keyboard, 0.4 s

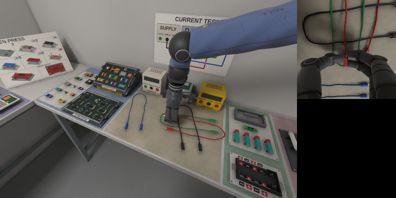R 110 502 446, 0 100 0, -23 0 -97, 5, tips 0 -17 159, 15 8 160, -15 13 160. Camera 529, 0 65 76, 100 0 0

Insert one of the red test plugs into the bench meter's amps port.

> r1 w1 x5
